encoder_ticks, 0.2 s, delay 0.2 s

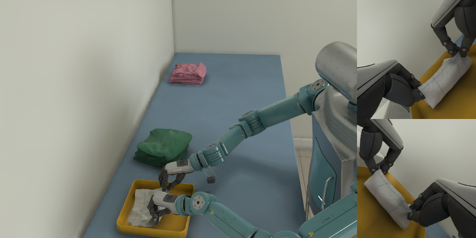R joints 62 23 -66 89 -2 -60 68, 670 -83 66, 47 4 -88, 88 5 47, 0, tips 15 36 124, 21 49 125, 5 46 124. L joints 68 21 -68 76 17 -35 48, 698 43 65, 43 -19 -88, -81 35 -47, 0, tips 16 -39 124, 22 -51 126, 5 -38 120. Torso joints 250. Base. Camera 575 928 966, 3 -86 -52, -100 -1 -4
2751,2305,1300,3061,2022,1365,2818,0,15,36,124,21,49,125,5,46,124,2818,2289,1272,2911,2242,1651,2590,0,16,-39,124,22,-51,126,5,-38,120,250,0,0,2048

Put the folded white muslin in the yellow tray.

2729,2309,1301,3087,2052,1337,2812,0,20,71,107,18,25,112,5,37,118,2804,2306,1262,2942,2272,1620,2585,0,19,-71,107,18,-25,112,6,-35,118,250,0,0,2048
